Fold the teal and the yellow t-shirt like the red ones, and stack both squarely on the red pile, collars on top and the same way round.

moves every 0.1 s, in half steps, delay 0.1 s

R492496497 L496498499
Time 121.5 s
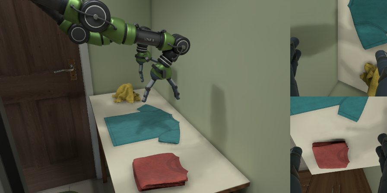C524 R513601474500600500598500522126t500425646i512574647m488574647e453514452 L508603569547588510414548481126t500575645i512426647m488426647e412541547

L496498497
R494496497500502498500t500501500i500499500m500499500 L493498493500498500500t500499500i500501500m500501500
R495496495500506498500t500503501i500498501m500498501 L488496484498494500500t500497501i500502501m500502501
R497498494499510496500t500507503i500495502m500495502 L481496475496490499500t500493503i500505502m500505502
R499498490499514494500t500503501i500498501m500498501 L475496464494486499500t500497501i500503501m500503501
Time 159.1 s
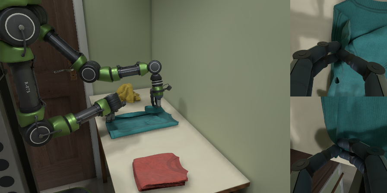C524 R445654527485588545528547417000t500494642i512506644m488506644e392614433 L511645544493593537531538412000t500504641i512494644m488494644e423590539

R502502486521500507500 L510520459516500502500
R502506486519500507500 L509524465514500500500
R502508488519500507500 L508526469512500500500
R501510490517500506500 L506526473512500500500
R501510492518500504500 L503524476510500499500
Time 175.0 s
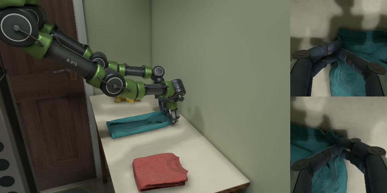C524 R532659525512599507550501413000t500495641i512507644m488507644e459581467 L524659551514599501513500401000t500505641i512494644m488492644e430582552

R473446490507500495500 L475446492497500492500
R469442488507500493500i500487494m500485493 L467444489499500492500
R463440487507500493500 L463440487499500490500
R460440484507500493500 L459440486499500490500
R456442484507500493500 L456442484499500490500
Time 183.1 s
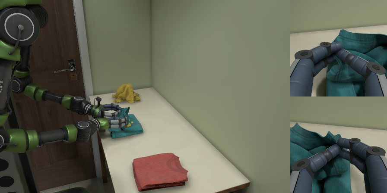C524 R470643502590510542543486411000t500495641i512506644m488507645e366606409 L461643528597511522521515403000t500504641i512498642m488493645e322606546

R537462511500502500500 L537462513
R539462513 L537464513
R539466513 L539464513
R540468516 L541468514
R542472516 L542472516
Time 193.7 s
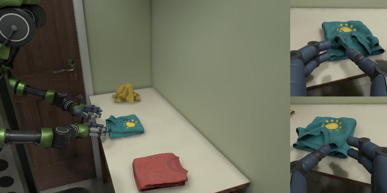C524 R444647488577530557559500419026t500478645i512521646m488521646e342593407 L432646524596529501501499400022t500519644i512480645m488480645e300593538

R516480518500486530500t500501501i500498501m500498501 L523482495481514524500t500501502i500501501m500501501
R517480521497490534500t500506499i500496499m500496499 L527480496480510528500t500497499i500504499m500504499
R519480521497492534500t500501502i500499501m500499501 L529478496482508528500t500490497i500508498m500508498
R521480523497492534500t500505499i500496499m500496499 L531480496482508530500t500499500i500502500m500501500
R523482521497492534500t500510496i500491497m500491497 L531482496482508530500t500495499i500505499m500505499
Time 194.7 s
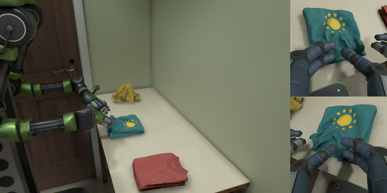C524 R451641497545562564562530428009t500488644i512513646m488514646e354604422 L443641522576561476494470405010t500513644i512487646m488487645e319604527

R520498519491500533500t500503499i500497499m500497499 L526498500487500533500t500500501i500500501m500499500
R522498519491500535500t500499500i500500501m500500501 L526498500487500533500t500496499i500503499m500503499
R522500517491500535500t500503500i500497500m500498500 L528498500487500533500t500503501i500499501m500498501
R522500517491500535500t500499501i500501500m500501500 L529500498485500532500t500497499i500504499m500503500
R520500517491500533500t500503499i500497499m500497499 L528500500485500532500t500503501i500498501m500497501
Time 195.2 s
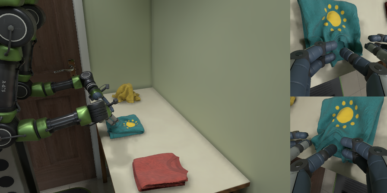C524 R456641501527575560553540425005t500489644i512511646m488512646e367609425 L449641522559575469503460408006t500511644i512489646m488488645e331609532

R520502517491500533500t500499500i500499500m500499500 L526502500487500533500t500497499i500502499m500502499
R522502517491502533500t500503499i500496499m500497499 L526502500487500533500t500502502i500499501m500500501
R522504515489500533500t500499501i500501501m500501501 L524504499487498533500t500498500i500502500m500503500
R520504515490500531500t500503499i500498499m500498499 L524504499488498531500t500501501i500500501m500501501
R518506513492500529500t500499501i500501501m500501501 L522506501488500527500t500496499i500503499m500502499
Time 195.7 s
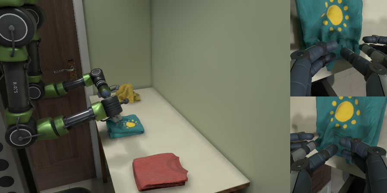C524 R460642505507584554542547422003t500490644i512510646m488511646e382613430 L454642522539583461514453413004t500511644i512490646m488489646e346613536

R515506510494500525500t500504499i500496499m500497499 L518506500491500523500t500491496i500507497m500506497
R511504508495502520500t500499501i500500501m500501501 L514504502493500519500t500499500i500501500m500501500
R507502505496500514500t500503499i500497499m500497499 L508502501494500513500t500499500i500502500m500502500
R504502503497500510500t500497502i500502501m500500501 L506502501497500510500t500504502i500497502m500496502
Lt500504502i500497501m500498501
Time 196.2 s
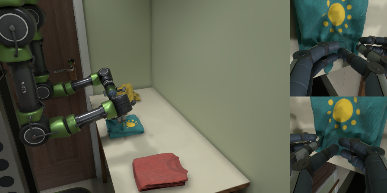C524 R463643507494586551534550420000t500492644i512508645m488509645e392614434 L458643522526586456522450416000t500507643i512493645m488492645e356614539

R500500500m500501501 Lt500504502i500497501m500498501
hold
Rt500499500
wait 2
R498502500 L498502498
R498504500 L498504498
R498508500 L498508498
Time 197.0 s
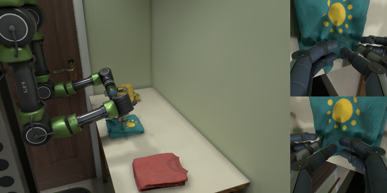C524 R463644507492586550533550420004t500489646i512510646m488510646e393614434 L458644522525586456523450416004t500511646i512491646m488490646e358614539

R498510502 L498510498
R496512501 L498512498
R496514499 L498514498
R496514499 L496514497
R496514499 L496514497
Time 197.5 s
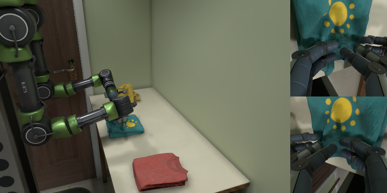C524 R463646507492586550533550420004t500489646i512510646m488510646e393614434 L458646521525586456523450416004t500511646i512491646m488490646e357614539

R496512499 L496512497
R496512499500502500500 L498512500
R496512499 L496512499
R496514499 L496514499
R496514499 L496514497
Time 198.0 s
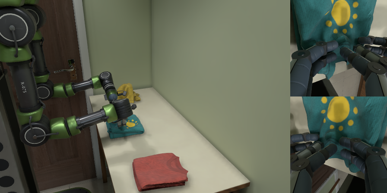C524 R462649507492586550532550419004t500489646i512510646m488510646e392614434 L458649521525586456523450416004t500511646i512491646m488490646e357614539

R496512499 L496514497
R496512499 L496512497
R496512497 L496512499500500502500
R496512497500500502500 L494512499
R496512497 L494512501498500502500
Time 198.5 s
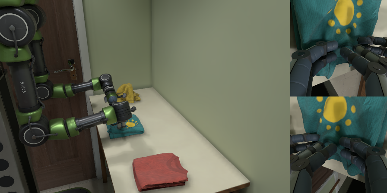C524 R462652507493586550532550419004t500489646i512510646m488510646e391614434 L457652521524586456523450416004t500511646i512490646m488490646e356614539

R497510495499500504500 L494512501497500504500
R495510493499500504500 L494510503497500506500
R495508491499500506500 L493508505499500506500
R495508489497500506500 L491506507499500506500
R496504487 L489504509
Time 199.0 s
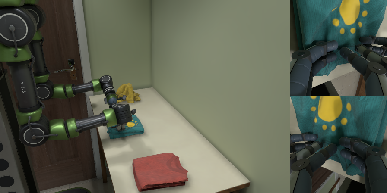C524 R461655506490586550531550419004t500489646i512510646m488510646e391614434 L456655521522586454524450417004t500511646i512491646m488490646e356614539

R496500485 L489502509
R496500485 L489500509
R496500485 L489500509
R496500485 L487500508m500500501
R496498485 L487500508
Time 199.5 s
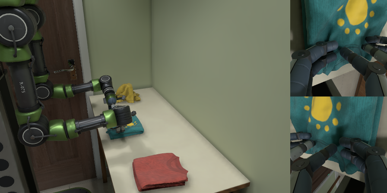C524 R461656503489586549530550419004t500489646i512510646m488510646e391614434 L454655523520586454525450417004t500511646i512491646m488490646e356614538

R496498485 L487498508
R496498485 L488498511
R496500485 L488498511m500499500
R496500485 L488500511
R498500488 L489500509
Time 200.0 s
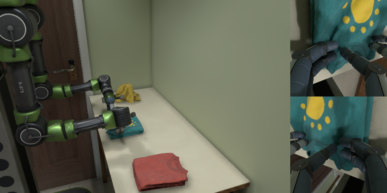C524 R460655500489586549530550419004t500489646i512510646m488510646e389614433 L452655525520586454525450417003t500511646i512491646m488491647e354614538

R498498488 L489498509
R498498488 L489498509
R498498488 L491498507
L493500505m500499500
L496500501
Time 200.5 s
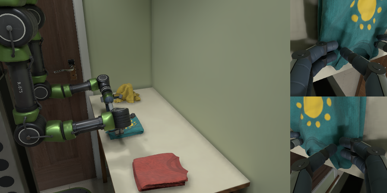C524 R460655497489586549530550419004t500489646i512510646m488510646e388614433 L450655527520586454525450417004t500511646i512491646m488490647e353614537

hold
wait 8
L498498500
R498492500e500494500 L498492500e500494500
R498480500e500480500 L498478500e500480500
R498462500e500464500 L498462500e500464500
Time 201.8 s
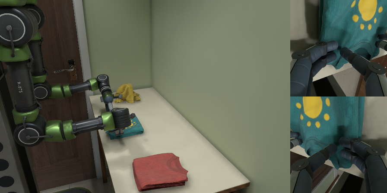C524 R460655497489587549530550419004t500489646i512510646m488510646e388614433 L449655528520586454525450417004t500511646i512491646m488490647e353614537

R498446500e500452500 L498446498e500452500
R498436500e500448500 L498436498e500448500
R498440500e500448500 L498440500e500448500
R498444500e502448500 L498444500m500501500e500448500
R498446500e502448500 L498446500e500448500
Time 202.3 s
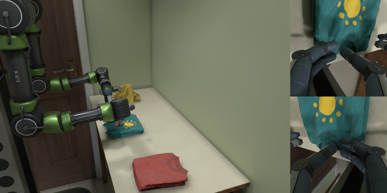C524 R460643497489587549530550419004t500489646i512510646m488510646e388604433 L449643528520587454525450417004t500511646i512490646m488490647e353604537

R498448500e502448500 L498448500e500448500
R498448498e500448500 L498448500e500448500
R498452498e500448500 L498452500e500448500
R498462500e502450500 L498462500e500450500
R498478500
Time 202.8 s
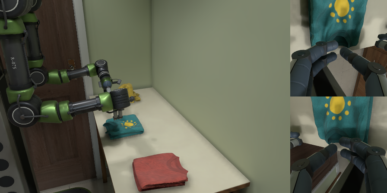C524 R460632497489587549530550419004t500489646i512510646m488510646e388593433 L449632528520586454525450417004t500511646i512490646m488490647e353593537

hold
hold
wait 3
L498498500t500501500i500499500m500499500
R498500500500498498500t500499500i500501500m500501500 L500498502t500502500i500498500m500498500
R496500499499496494500 L501498504
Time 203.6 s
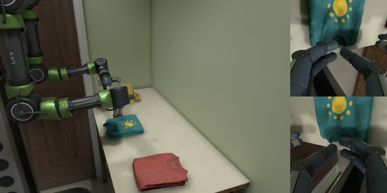C524 R460630497489587549530550419004t500489646i512510646m488510646e388589433 L449631528520586454525450417004t500511646i512490646m488490647e353589537

R496500499497492490500t500499500i500502500m500502500 L503500508502500500500t500503500i500497500m500497500
R494500499496490485500t500499500 L504500513504500503500i500497500m500497500
R494500499494488483500t500498500i500502500m500502500 L506502517506500503500t500504500i500496500m500496500
R492500499493484479500 L507502521506500503500t500504500i500496500m500496500
R492500501491482475500t500497500i500503500m500502500 L509502523508500503500t500504500i500496500m500496500
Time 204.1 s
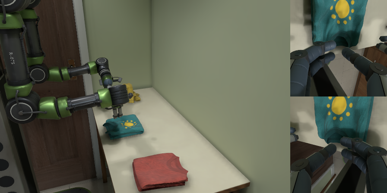C524 R459631497493588546538546420007t500487646i512512646m488512646e387589433 L450631530519587455526452416012t500515646i512486646m488486647e355589538

R490500501492478471500t500498500i500502500m500502500 L510502528508500503500t500505500i500495500m500495500
R490500499490476466500t500497500i500503500m500503500 L512504530510500503500
R488502498490476466500 L514504532510500503500t500506500i500493500m500493500
R488502498489476464500t500497500i500503500m500503500 L514504532510500503500t500504500i500496500m500496500
R488502500489476466500 L514504532510500503500t500507500i500493500m500493500
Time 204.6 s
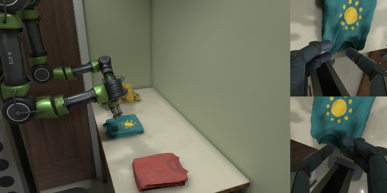C524 R458631497506591540559529425014t500484646i512515646m488515646e384589431 L453632536517590461527457414025t500522646i512480646m488480647e359589539

R490502501489474464500t500497500i500503500m500503500 L514504532510498503500t500504500i500496500m500496500
R490502499491474464500t500498500 L514504532510498503500t500507500i500492500m500492500
R488502498491474464500t500497500i500503500m500503500 L514502532510500503500t500503500i500496500m500496500
R488502498490476466500t500498500 L514502532510500503500t500508500i500492500m500492500
R488502498489476466500t500497500i500503500m500503500 L512504532509500505500t500504500i500496500m500497500
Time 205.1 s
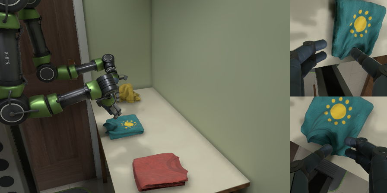C524 R456632497523590536577505437022t500480646i512518646m488518646e380588427 L456633544515593467528464411042t500530646i512471646m488471647e364589542

R488502498489476464500 L513504534509500505500t500508500i500492500m500492500
R488502498489474464500t500498500i500503500m500503500 L513504534510500503500t500503500i500496500m500496500
R488504498491474464500 L514504532510500503500t500508500i500492500m500491500
R490504499490474466500t500497500i500503500m500503500 L512504532510500503500t500503500i500496500m500496500
R488504498490476466500 L514504532510500503500t500509500i500491500m500491500
